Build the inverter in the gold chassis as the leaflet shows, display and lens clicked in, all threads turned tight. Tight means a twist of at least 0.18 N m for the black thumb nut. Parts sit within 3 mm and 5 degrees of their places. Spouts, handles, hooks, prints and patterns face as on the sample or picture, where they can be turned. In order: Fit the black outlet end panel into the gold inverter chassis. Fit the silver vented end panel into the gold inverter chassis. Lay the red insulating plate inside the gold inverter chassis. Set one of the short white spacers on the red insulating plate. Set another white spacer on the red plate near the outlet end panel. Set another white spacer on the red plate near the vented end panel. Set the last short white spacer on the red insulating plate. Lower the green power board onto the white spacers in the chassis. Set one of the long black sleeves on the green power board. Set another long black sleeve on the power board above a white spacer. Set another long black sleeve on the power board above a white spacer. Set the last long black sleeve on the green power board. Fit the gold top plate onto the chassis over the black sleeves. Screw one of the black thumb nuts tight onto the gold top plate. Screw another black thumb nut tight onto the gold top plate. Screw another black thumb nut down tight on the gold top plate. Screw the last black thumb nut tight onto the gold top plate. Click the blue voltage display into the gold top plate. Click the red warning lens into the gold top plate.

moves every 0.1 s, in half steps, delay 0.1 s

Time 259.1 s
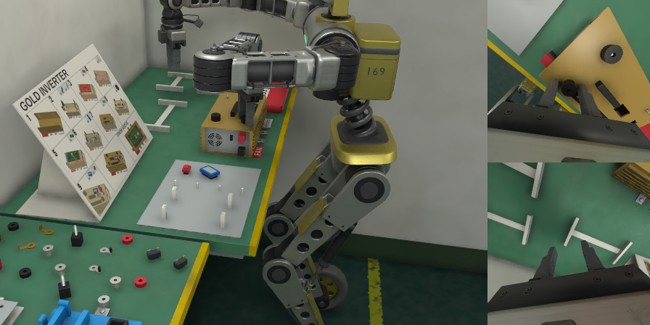C528 R448639679500600500546500411046e509589719 L508651603500600500440500580038e489589533

L500500500500388500500
L500500500500390500500
L500500500500390500500e500496502
L500500500500388500500
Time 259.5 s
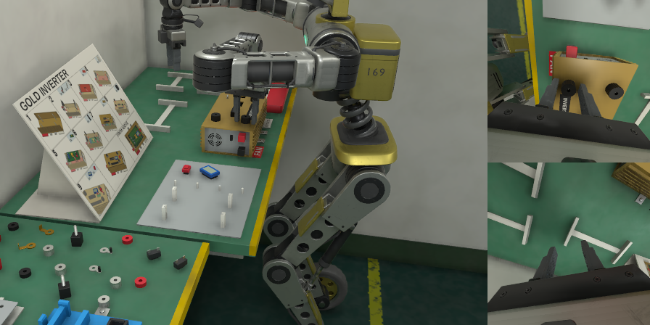C528 R448639679500600500546500411046e509589719 L508650603500600500400500509038e489590533

L500500500500388500500
L500500500500388500500
L500500500500388500500
L500500500502388500500e502496502
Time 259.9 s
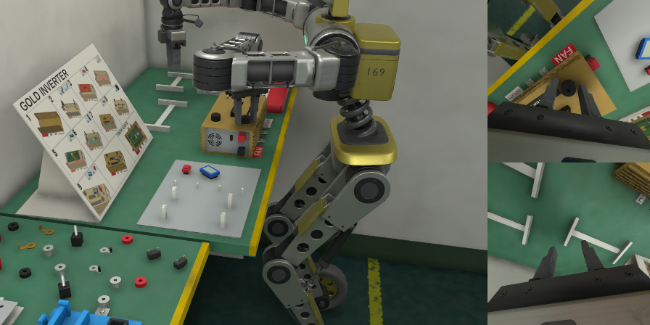C528 R448639679500600500546500411046e509589719 L508650603500600500427499432038e489590534

L500500500502390500500
L500500500500390500500
L500500500500388500500
L500500500500388500500
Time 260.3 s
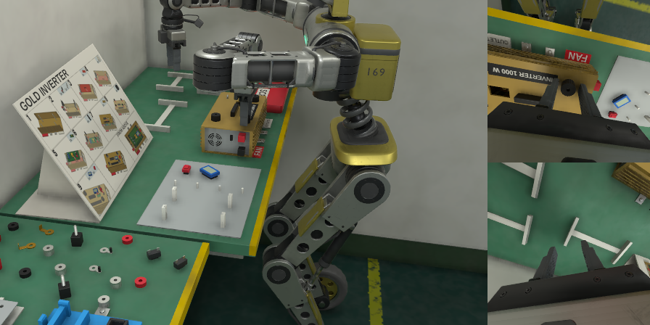C528 R448639679500600500546500411046e509589719 L508650603500600500501500400038e489590533

L500500500500388500500e500494502
L500500500500388500500
L500500500500396500500
L500502500500436500500
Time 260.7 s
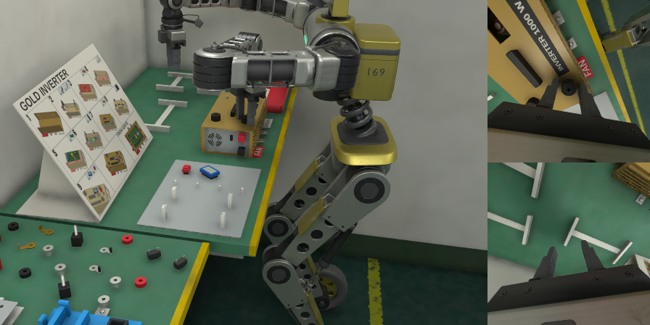C528 R448639679500600500546500411046e509589719 L508650603500600500575500434038e489589534

L500500500500478500500
L500500500500496500500
L500500500500500500462
hold
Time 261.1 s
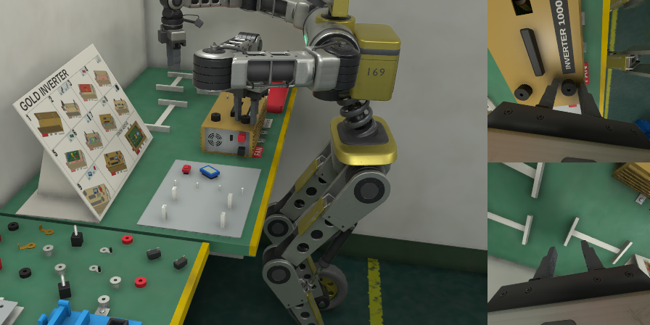C528 R448639679500600500546500411046e509589719 L508651603500600500586500450035e489590534

hold
hold
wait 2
L500500500500546500500
L500500500500592500500
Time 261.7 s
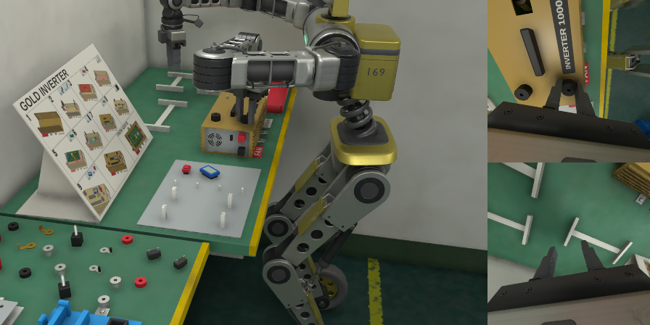C528 R448639679500600500546500411046e509589719 L508651603500600500579500438025e489590534

L500500500500610500500
L500500500500612500500e500496498
L500500500500612500500
L500500500500612500500
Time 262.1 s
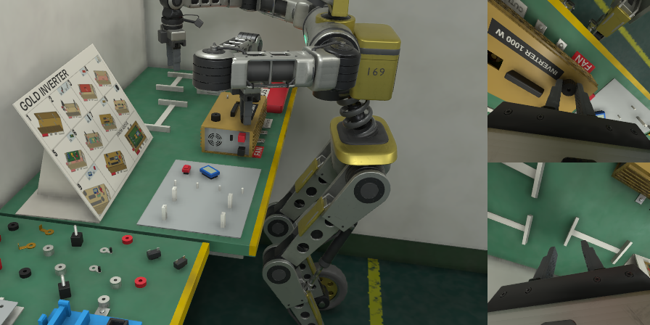C528 R448639679500600499546500411046e509589719 L508651603500600500507500400025e489590534

L500500500500612500500
L500500498500612500500
L500500498500612500500
L500500498500612500500e502494502
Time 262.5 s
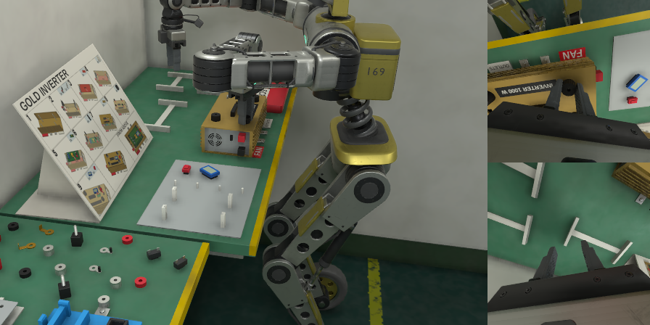C528 R448639679500600499546500411046e509589719 L508651603500600500431500428025e489590533

L500500498500610500500
L500500498500610500500
L500500498498612500500
L500500498498612500500e498496498
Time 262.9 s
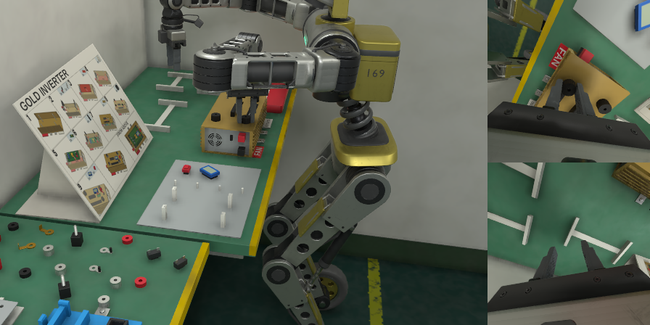C528 R448639679500600500546500411046e509590719 L508651603500600500401500513025e489590533

L500500498500612500500
L500500498500612500500
L498500498498612500500
L498498498500612502500
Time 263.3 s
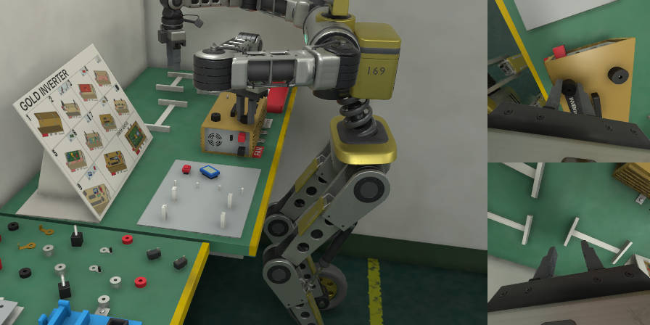C528 R448639679500600500546500411046e509589719 L508651603500600500435500576025e489590533

L498498498500610502500
L498498498500610502500e502492502
L498498498500612502500
L498498498500612502500
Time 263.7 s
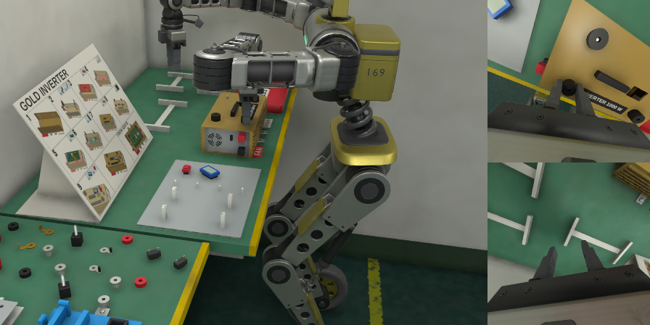C528 R449640679500600500545500411046e509590719 L508651603500600500513500599025e489590533

L498498500500612502500
L498498500500612502500e500492502
L498498500500612502500
L498498500500612502500
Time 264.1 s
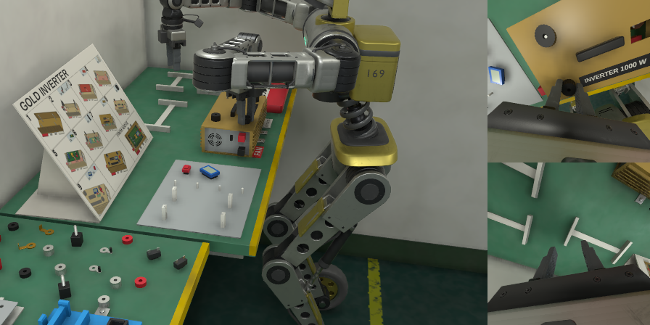C528 R448639679500600500546500411046e509590719 L508651603500600500582500557025e489589533

L498498500500612500500
L498498500500604500513
L500498500500564500500
L500500500500522500500
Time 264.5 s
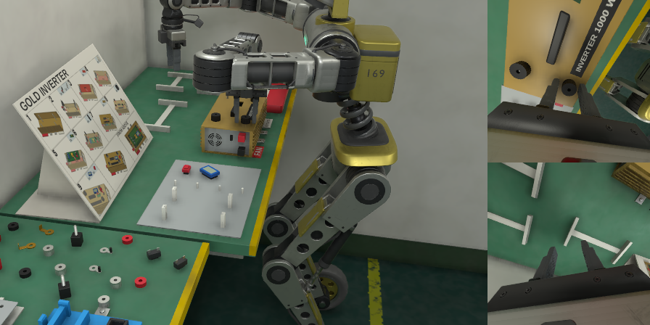C528 R448639679500600500546500411046e509590719 L507650603500600500600500491038e489590533

L500500500500504500500
L500500500500492500500
L500500500500454500500e500490502
L502500500500412500500
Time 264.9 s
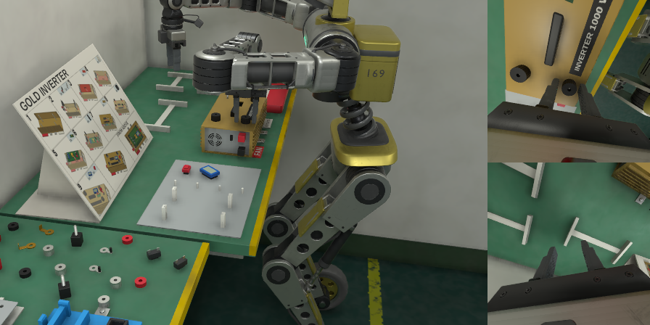C528 R448639679500600500546500411046e509589719 L507650603500600500600500504038e489589534

L502500500500392500500
L500502500502388500500
L500500500500388500500
L500500500500388500500
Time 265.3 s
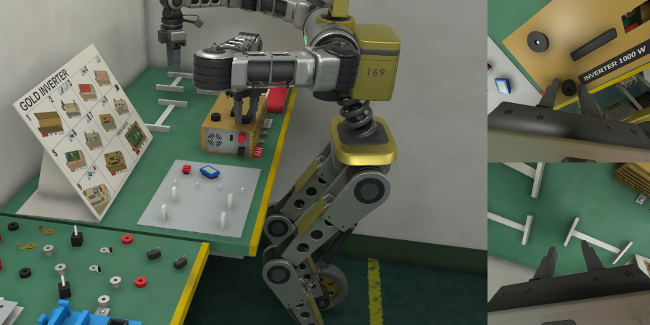C528 R448639679500600500546500411046e509589719 L508651603500600500565500576038e489590533

L500500500500390500500
L500500500500390500500e500496502
L500500500500388500500
L500500500500388500500
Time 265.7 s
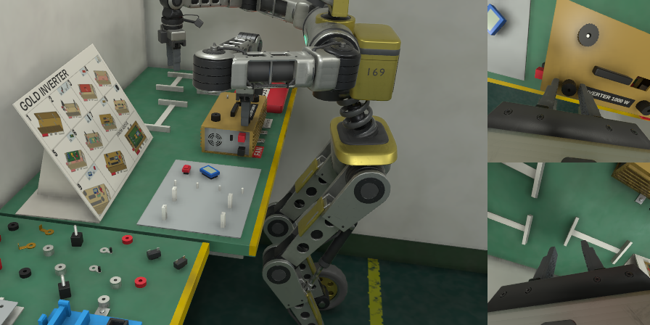C528 R448639679500600500546500411046e509589719 L508651603500600500488500599038e489590533

L500500500500388500500
L500500500500388500500
L500500500500388500500e500494500
L500500500500388500500
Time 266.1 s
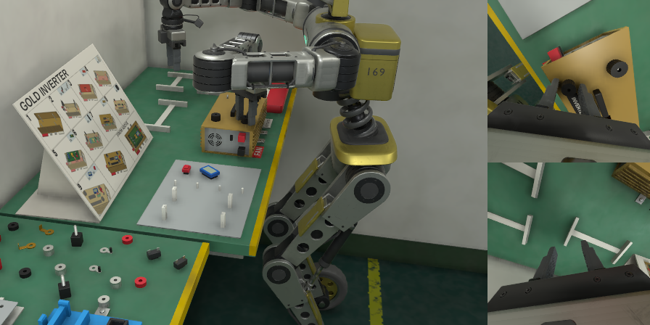C528 R448639679500600500546500411046e509589719 L508651603500600500418500557038e489590533

L500500500500390500500
L500500500500390500500
L500500500500388500500
L500500500500388500500e500496500
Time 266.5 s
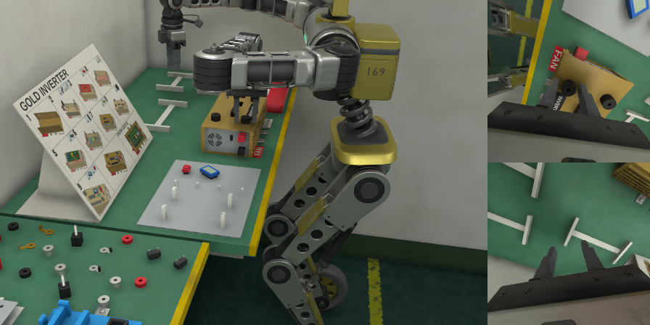C528 R448639679500600500546500411046e509589719 L508651603500600500403500478038e489590533

L500500500500388500500
L500500500500388500500
L500500500500388500500
L500500500500390500500
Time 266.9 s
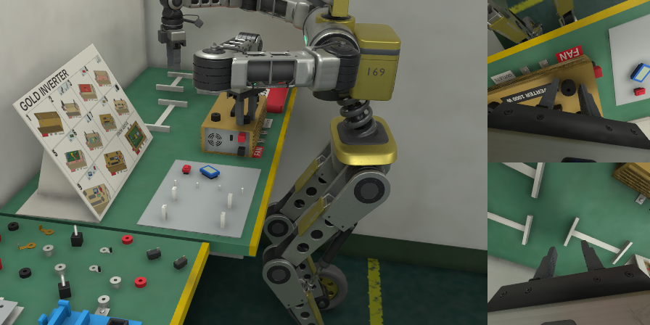C528 R448639679500600500546500411046e509589719 L508651603500600500452500412038e489590534

L500500500500390500500e500496498
L500500500502388500500
L500498500500388500500
L500500500500388500500
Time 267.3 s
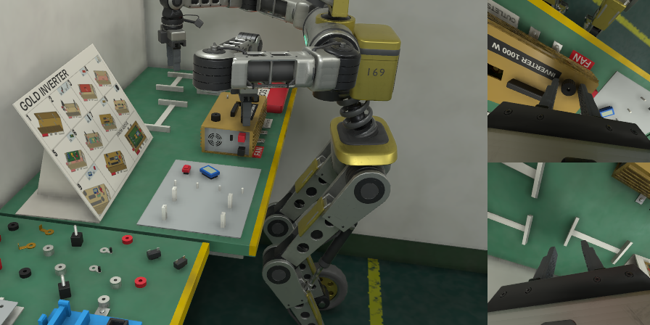C528 R448639679500600500546500411046e509589719 L508650603500600500542500409038e489590533

L500500500500388500500
L500500500500396500500e500496500
L500500500500436500500
L500500500500478500500
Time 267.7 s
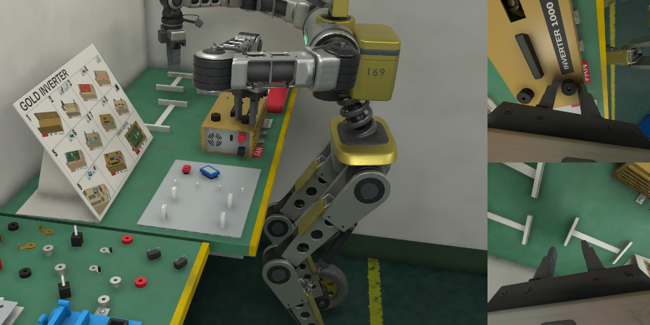C528 R448639679500600500546500411046e509589719 L508650603500600500585500448038e489589533

L500500500500496500500
L500500500500500500462
hold
hold
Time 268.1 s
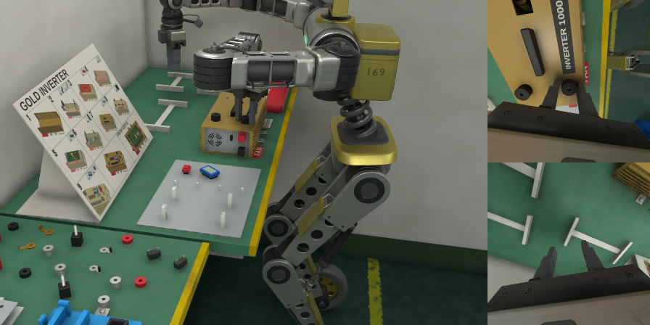C528 R448639679500600500546500411046e509589719 L508650603500600500586500449024e489590533

hold
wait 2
L500500500500546500500
L500500500500592500500
L500500500500610500500
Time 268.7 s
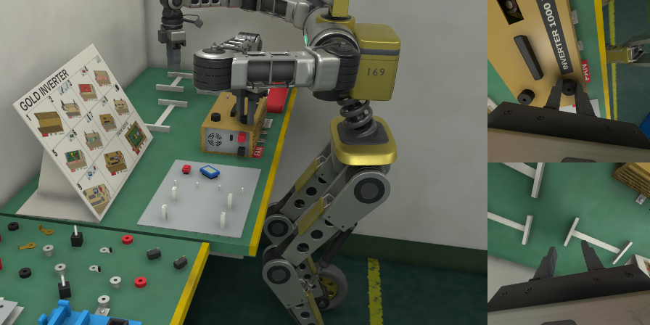C528 R448639679500600500546500411046e509589719 L508651603500600500565500424024e489590533

L500500500500612500500
L500500500500612500500e500494500
L500500500500612500500
L500500500500612500500
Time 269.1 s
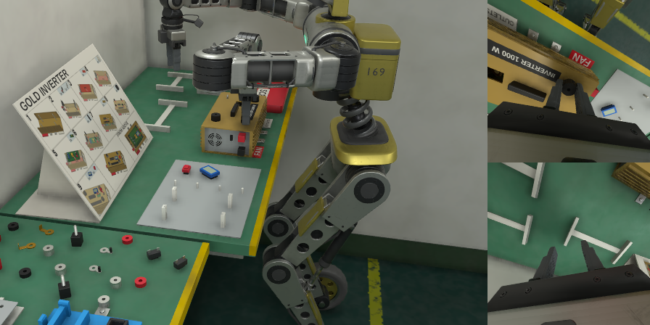C528 R448639679500600499546500411046e509589719 L508651603500600500486500401024e489589534

L500500498500612500500
L500500498500612500500
L500500498500612500500
L500500498500610500500e502494502
